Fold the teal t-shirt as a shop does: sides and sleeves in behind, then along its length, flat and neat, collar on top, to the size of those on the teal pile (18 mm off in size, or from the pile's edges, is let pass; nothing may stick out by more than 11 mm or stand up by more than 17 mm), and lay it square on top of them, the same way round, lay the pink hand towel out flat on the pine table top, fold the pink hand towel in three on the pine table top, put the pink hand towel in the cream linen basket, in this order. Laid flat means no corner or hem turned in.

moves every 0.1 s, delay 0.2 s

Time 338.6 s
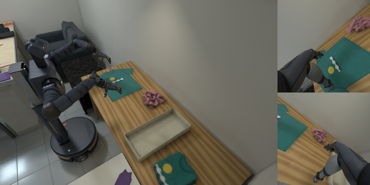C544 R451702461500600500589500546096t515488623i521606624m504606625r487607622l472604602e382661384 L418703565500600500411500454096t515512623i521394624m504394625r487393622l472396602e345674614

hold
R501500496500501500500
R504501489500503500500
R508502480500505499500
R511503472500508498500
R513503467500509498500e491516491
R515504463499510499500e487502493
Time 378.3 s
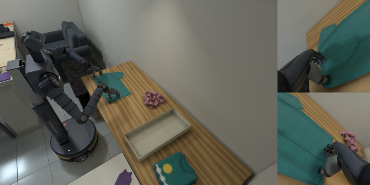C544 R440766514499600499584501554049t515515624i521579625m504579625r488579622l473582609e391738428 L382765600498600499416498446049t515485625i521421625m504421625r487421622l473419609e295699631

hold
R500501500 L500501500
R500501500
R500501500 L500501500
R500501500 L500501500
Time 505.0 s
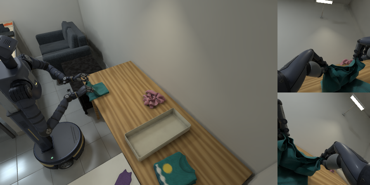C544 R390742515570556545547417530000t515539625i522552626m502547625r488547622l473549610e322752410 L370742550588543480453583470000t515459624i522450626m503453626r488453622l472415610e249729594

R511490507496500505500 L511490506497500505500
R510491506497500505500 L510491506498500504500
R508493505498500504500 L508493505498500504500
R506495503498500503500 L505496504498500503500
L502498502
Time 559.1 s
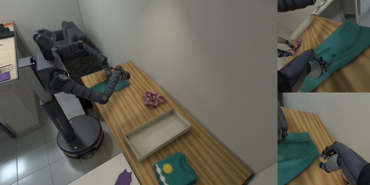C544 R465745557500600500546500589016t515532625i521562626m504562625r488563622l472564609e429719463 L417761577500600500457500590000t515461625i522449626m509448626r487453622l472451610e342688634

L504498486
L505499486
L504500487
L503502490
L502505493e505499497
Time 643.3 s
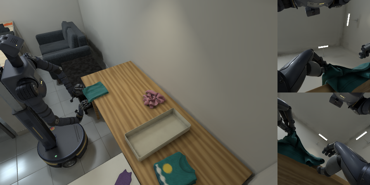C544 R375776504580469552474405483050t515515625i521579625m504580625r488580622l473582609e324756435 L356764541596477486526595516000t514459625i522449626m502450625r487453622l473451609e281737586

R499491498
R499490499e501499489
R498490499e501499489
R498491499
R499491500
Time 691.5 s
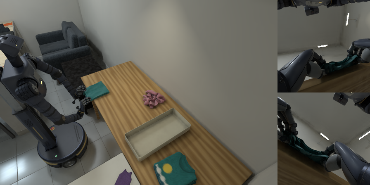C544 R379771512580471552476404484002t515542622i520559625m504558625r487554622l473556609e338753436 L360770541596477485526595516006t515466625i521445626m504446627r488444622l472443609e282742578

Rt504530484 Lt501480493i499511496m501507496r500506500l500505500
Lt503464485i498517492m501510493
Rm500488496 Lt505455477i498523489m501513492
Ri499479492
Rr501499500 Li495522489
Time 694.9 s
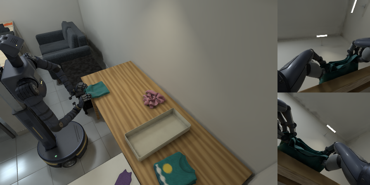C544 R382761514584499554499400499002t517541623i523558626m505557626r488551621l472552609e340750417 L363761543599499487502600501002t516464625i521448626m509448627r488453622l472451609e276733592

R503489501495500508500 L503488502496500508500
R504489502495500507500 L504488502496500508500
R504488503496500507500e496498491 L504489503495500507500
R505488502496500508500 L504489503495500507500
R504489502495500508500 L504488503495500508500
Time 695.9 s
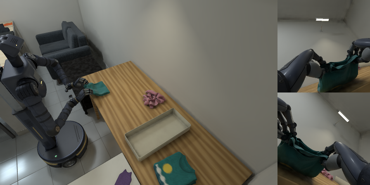C544 R386750517580532551527405517002t517541623i523558626m505557626r488551621l472552609e339748408 L368750546596523485474595483001t516464625i521448626m509448627r488453622l472451609e270724601

R505490503496500507500 L505490503496500507500
R505490503496500508500 L505491504495500507500
R505490503495500508500 L505491504495500508500e500489507
R505490503495500507500 L505490503495500508500
R506491504495500507500 L505491503495500508500
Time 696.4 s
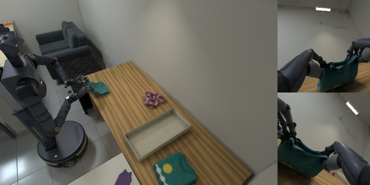C544 R389746519574548548540412526002t517541623i523558626m505557626r488551621l472552609e339748408 L370745548592536483461588475001t516464625i521448626m509448627r488453622l472451609e268720604

R506491504495500508500 L506491504495500508500
R506490504495500508500 L506491504495500508500
R506490504495500508500 L506491504495500507500
R507489504496500508500 L507490504496500507500
R508490504496500507500 L508490505496500508500
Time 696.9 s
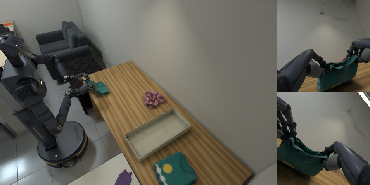C544 R392741521566562542552422534002t517541623i523558626m505557626r488551621l472552609e343748412 L373741549585547478448578466001t515464625i521448626m509447627r488453622l472451609e268714608

R508490505495500507500e519495513 L507490505495500508500
R508490505495500508500 L508490506495500508500
R509489506495500508500 L509489506495500508500
R510489506495500508500 L509489506495500507500
R510489506495500508500 L509489506496500507500e509483505
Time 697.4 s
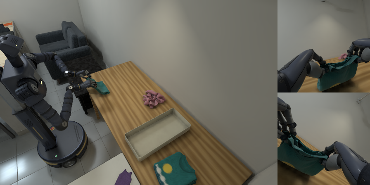C544 R396736523556575536563434540002t517541623i523558626m505557626r488551621l472552609e352745419 L377735552578557473437567460001t515464625i521448626m509447627r488453622l472451609e269708611

R510489506495500508500 L510489506496500508500
R510488506495500507500 L510489506495500508500
R511488506495500507500 L510489507495500508500
R511488507495500508500 L510489507495500508500
R510488507495500508500 L510488507496500508500
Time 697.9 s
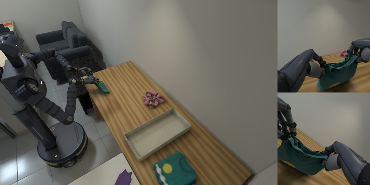C544 R401730526544585528572448546002t517541623i523558626m505557626r488551621l472552609e361742429 L382730555569565467429553454001t515464625i521448626m509447627r488453622l472451609e273700613

R510487506495500508500 L510487506496500508500
R510487506495500508500 L510487506495500508500
R510486506495500507500 L510486505495500508500
R510484506495501507500 L509485506495500508500
R510482506496501508500 L509483506495500508500e508473501
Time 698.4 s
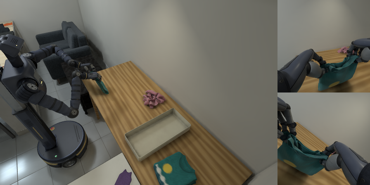C544 R406724530530593520578464551002t517541623i523558626m505557626r488551621l472552609e369735441 L388723559558571461422537450001t515464625i521448626m509447627r488453622l472451609e278689615

R509482506496500507500 L510482506496500507500e509472500
R506488504497500504500 L506488504498500504500
hold
hold
hold
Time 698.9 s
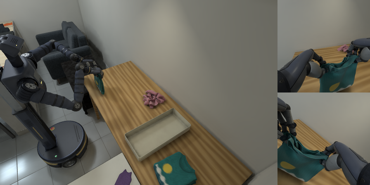C544 R410717533520597512582477552002t517541623i523558626m505557626r488551621l472552609e376726451 L392716561550574456418525448001t515464625i521448626m509447627r488453622l472451609e282677616

hold
hold
R505492502498500504500e508489506 L504492503498500504500
R508484505496500507500e516476511 L508484505496500507500
R508482505495500508500i497478490e517471511 L508482504495500508500
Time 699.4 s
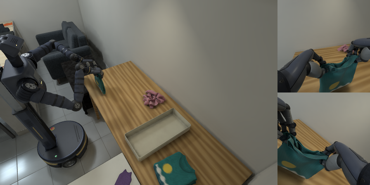C544 R410717533519597512582477552002t517541623i523558626m505557626r488551621l472552609e376726451 L392716561550575456418524448001t515464625i521448626m509447627r488453622l472451609e281677616

R506485504495499507500e513476510 L506486503495499507500
R503488502497498505500e509483506 L503489502496499505500
R501492500498498503500e507487500 L500492500498498503500
R501493498499498502500e507489496 L500493498499497502500
R501494497499497501500e506491495 L501493496499497502500
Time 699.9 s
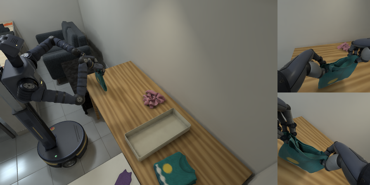C544 R413709534507600505583491555001t516541623i517558625m505556626r488550621l472552609e383714457 L395708563541576450417509445001t515464625i521448626m509447627r488453622l472451609e285667614

R502495496499497501500e505492496 L501494496499497501500
R502494496499497501500e503494498 L501495496499497501500
R502494496499497502500 L501495495499497501500
R503494495499497502500 L502494493498497501500
R503495493498497501500 L502495492498497501500
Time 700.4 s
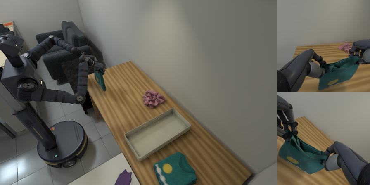C544 R414705533505600503580495560001t516541623i517558625m505556625r488550621l472552609e386709455 L395705561542576451420506440001t515464625i521448626m509447627r488453622l472451609e286665614

R503495492498497501500 L502495491499496502500
R504495491499497501500 L502494489499497502500
R504495490499497501500 L503495489499497501500
R503495490499497501500 L503496488499497501500
R504496489499497501500 L502496487499497501500
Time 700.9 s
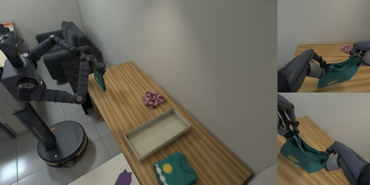C544 R416703529502600500576498564001t516541623i517558625m505556625r488550621l472552609e387707453 L397702557543576452424502435001t515464625i521448626m509447627r488453622l472451609e291663612

R505496488499497502500 L502495486499497501500
R505496487498497502500 L503496485498497501500
R504496486498497501500 L503496483498497501500
R504496485499497501500 L503497483499497502500e515492490
R504496484499497501500e504495484 L502496482499497502500
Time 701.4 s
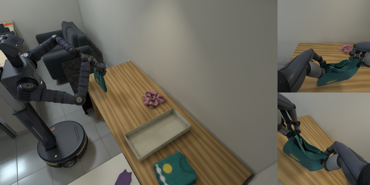C544 R418701522500600498572502569001t516541623i517558625m505556625r488550621l472552609e389706449 L398700549545575452428499431001t514464625i521448626m509447627r488453622l472451609e297662609

R505496483499497501500e506489479 L502496481499497501500
R505496482499497501500e505490480 L503496479499497501500
R505497482498496502500e504491480 L503497478499496501500
R505497481498496502500e503491478 L502497478499496501500
R506497480499497501500e502493480 L502497477498497501500
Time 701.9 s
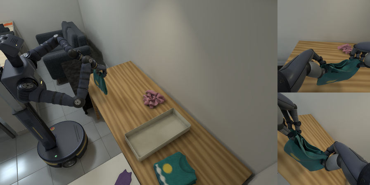C544 R421699513498600496568504573001t516541623i517558625m505556625r488550621l472552609e391702440 L400698538546576453432496427001t514464625i521448626m509447627r488453622l472451609e306659603

R505497479499497501500e500497482 L502497476498497501500
R504497478499497502500e500494480 L502497475499497501500
R505498477499497502500e500490475 L501497473499497501500
R505498476499497501500e499492477 L501498472499497501500
R505498475498497501500 L501498471499497501500
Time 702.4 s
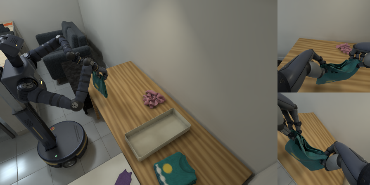C544 R424697501496600493563508577001t516541623i517558625m505556625r488550621l472552609e392698428 L401697525547576455437493423001t514464625i521448626m509447627r488453622l472451609e316656594

R504498475498497501500 L500498470498497502500
R504498474499497502500 L500498470498497502500
R504498472499497502500 L500498469499497501500
R504498471499497501500e495495478 L499498466499497501500e516495471
R504498471498497501500e494489473 L499499465499497501500e515494469
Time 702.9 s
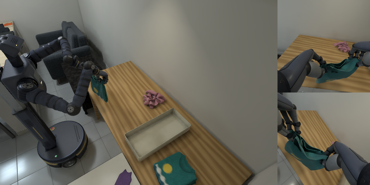C544 R427696487494599490558511581001t517541623i517558625m505555625r488550621l472552609e391696417 L402696508548576455442489419001t514464625i521448626m509447627r488453622l472451609e326654582

R503498470498497501500e493490474 L499499465499497501500e515496468
R503499469499497501500e491495476 L498498464498497501500
R503500468499497502500 L497499463498497501500
R503499467499497502500 L497499463499497501500
R503499469498497501500 L497499464499497501500
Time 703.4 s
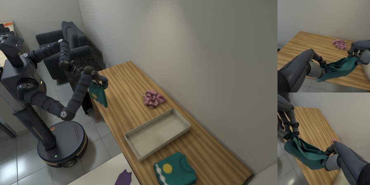C544 R429696470493599488553514584001t517541623i517558625m505555625r488550621l472552609e387692403 L401695489549576456447486416001t514464625i521448626m509447627r488453622l472451609e335652564

R502499472498498501500 L497500467499497501500
R501499479499498501500 L497500475e504498474
R500500485 L497499483499499500500
R500500493 L498499492499499500500
hold
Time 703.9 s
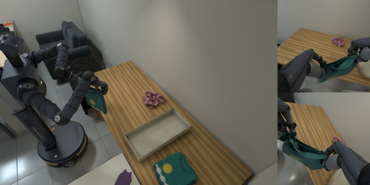C544 R430695454492599485548517586001t517541623i517558625m505555625r488550621l472552609e382691394 L400695471550576458451484414001t514464625i521448626m509447627r488453622l472451609e339653546

hold
hold
hold
hold
R499499499
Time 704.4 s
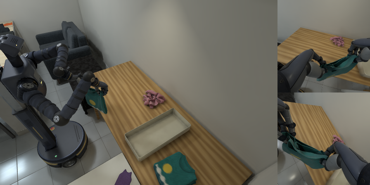C544 R430696454491599485548517586001t517541623i517558625m505555625r488550621l472552609e382690393 L400695470550576458452483414001t514464625i521448626m509447627r488453622l472451609e340652544

L500500500
hold
hold
hold
hold
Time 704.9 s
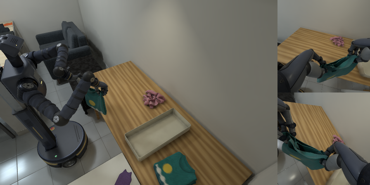C544 R430695453491599485548517586001t517541623i517558625m505555625r488550621l472552609e381690393 L400695470550576458452483414001t514464625i521448626m509447627r488453622l472451609e340653544

hold
hold
B500500499
B501500494
B503500484
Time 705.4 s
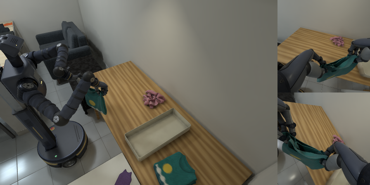C544 R430695453491599485548517586001t517541623i517558625m505555625r488550621l472552609e381690393 L400695470550576458452483414001t514464625i521448626m509447627r488453622l472451609e340653544

B505500473
R500500498 B506500464
L500500498 B508500456
B510500448
B511499440
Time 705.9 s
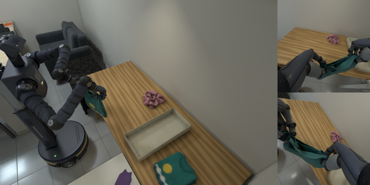C544 R429695440490598486556517581001t517541623i517558625m505555625r488550621l472552609e376690385 L401695459546576453444483419001t514464625i521448626m509447627r488453622l472451609e346653540

B512499434
R499500499 B513499430
B513499426
B513499423
R499499500 L499499499 B514499422
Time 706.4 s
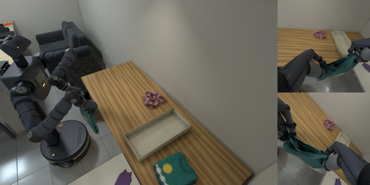C544 R421695404487598489574517565001t516541623i517558625m505555625r488550621l472552609e357690365 L399695430533576443426483435001t514464625i521448626m509447627r488453622l472451609e364653522

B515499422
B514499423
R500500500 L500500501 B513499425
B513499429
B512499434
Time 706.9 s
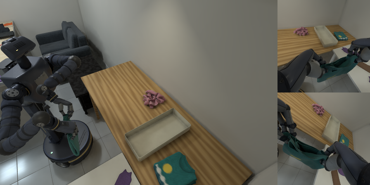C544 R399695365484599493590517540001t516541623i517558625m505556625r488550621l472552609e327690347 L386695397514576436410483460001t514464625i521448626m509447627r488453622l472451609e381652495

B511499440
B510499447
R501499501 B508499455
B506499464
R501499502 L501499502 B505500473
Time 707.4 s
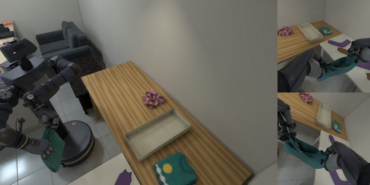C544 R375695341483599497597517517001t516541623i517558625m505556625r488550621l472552609e299690340 L369695374499576435403483482001t515464625i521448626m509447627r488453622l472451609e388653470

B503500483
R502500502 B502500492
B503500499
B509500503
B516500506
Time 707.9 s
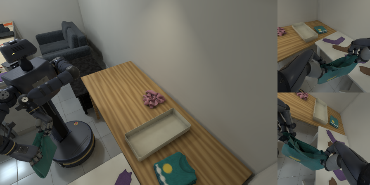C544 R367695334483599499598517510001t516541623i517558625m505556625r488550621l472552609e289690339 L363695368494576435402484489001t515464625i521448626m509447627r488453622l472451609e389653460

B524500509
B531500512
L503501500 B537500514
B543500515
B549501517
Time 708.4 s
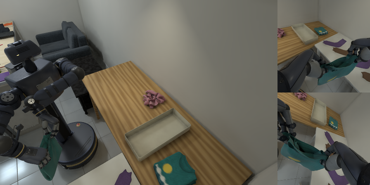C544 R382695331483599498598517513001t516541623i517558625m505556625r488550621l472552609e302690334 L377695365496576435402484487001t515464625i521448626m509447627r488453622l472451609e399653458

B555501519
B559501518
B563501519
B566501521
R501499501 B568501522
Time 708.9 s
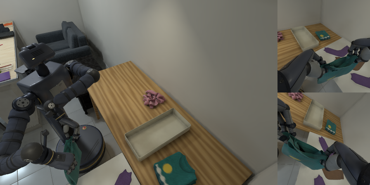C544 R418695325483599497597517519001t516541623i517558625m505556625r488550621l472552609e336690323 L412695358500576435403483480001t515464625i521448626m509447627r488453622l472451609e425653453

B569501522
B570502523
B570502523
B569501521
B567501519
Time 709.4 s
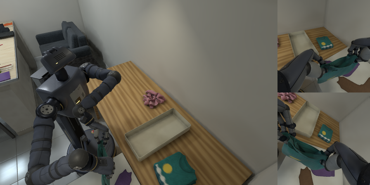C544 R467695320483599495595517528001t516541623i517558625m505556625r488550621l472552609e384690311 L457695353506576435405483472001t515464625i521448626m509447627r488453622l472451609e462653448

B565501521
B562501520
B558501519
R498499500 B553501517
B548501515
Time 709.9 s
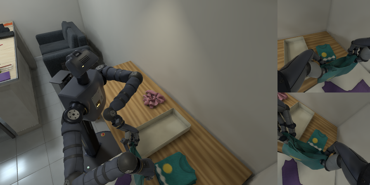C544 R511695319484598494592517535001t516541623i517558625m505556625r488550621l472552609e431690304 L499695350511576436408483465001t515464625i521448626m509447627r488453622l472451609e497653446

B542501513
R498499501 B536501510
B529501508
B522500506
B515500503
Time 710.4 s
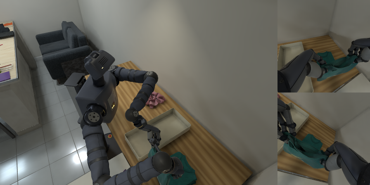C544 R541696320484598493590517540001t516541623i517558625m505556625r488550621l472552609e463690301 L527695351514576436410483460001t515464625i521448626m509447627r488453622l472451609e522653447

B507500502
hold
hold
hold
hold
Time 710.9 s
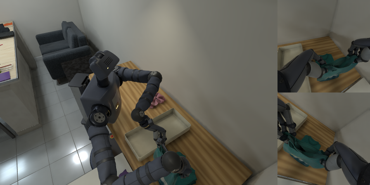C544 R547695321484598493590517541001t516541623i517558625m505556625r488550621l472552609e472690300 L533695352515576436410483459001t515464625i521448626m509447627r488453622l472451609e528653447

hold
hold
hold
hold
hold
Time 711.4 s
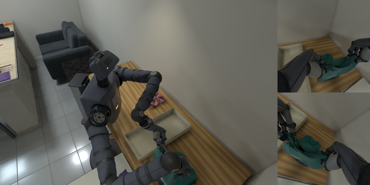C544 R547695321484599493590517541001t516541623i517558625m505556625r488550621l472552609e472690300 L533695352515576436410483459001t515464625i521448626m509447627r488453622l472451609e528653447

hold
hold
hold
hold
hold
